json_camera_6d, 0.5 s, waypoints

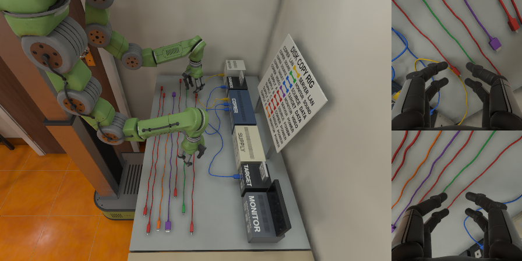R -17 114 940, -5 60 80, 72 -53 45, 33, tips 19 -25 146, 18 25 147, -18 25 147, -18 -24 147. L -13 -238 1228, -7 66 75, -74 -54 41, 33, tips 18 25 147, 18 -25 146, -18 -25 147, -18 25 147. Base. Camera 1677, 2 -63 -77
{"right": {"position": [-0.017, 0.114, 0.940], "rotation": [-0.691, -0.599, 0.405, 0.721, -0.529, 0.448], "gripper": 0.033, "thumb": [0.019, -0.025, 0.146], "index": [0.018, 0.025, 0.147], "middle": [-0.018, 0.025, 0.147], "ring": [-0.018, -0.024, 0.147]}, "left": {"position": [-0.013, -0.238, 1.228], "rotation": [-0.670, 0.528, -0.522, -0.740, -0.537, 0.406], "gripper": 0.033, "thumb": [0.018, 0.025, 0.147], "index": [0.018, -0.025, 0.146], "middle": [-0.018, -0.025, 0.147], "ring": [-0.018, 0.025, 0.147]}, "base": [0.000, 0.000, 0.000]}

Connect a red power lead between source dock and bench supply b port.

{"right": {"position": [-0.013, 0.271, 0.819], "rotation": [-0.161, -0.786, 0.596, 0.987, -0.112, 0.119], "gripper": 0.034, "thumb": [0.019, -0.024, 0.146], "index": [0.018, 0.025, 0.147], "middle": [-0.018, 0.024, 0.146], "ring": [-0.018, -0.024, 0.147]}, "left": {"position": [-0.003, -0.232, 1.231], "rotation": [-0.177, 0.736, -0.654, -0.984, -0.156, 0.091], "gripper": 0.033, "thumb": [0.018, 0.024, 0.147], "index": [0.018, -0.025, 0.146], "middle": [-0.018, -0.025, 0.146], "ring": [-0.018, 0.025, 0.147]}, "base": [0.000, 0.000, 0.000]}
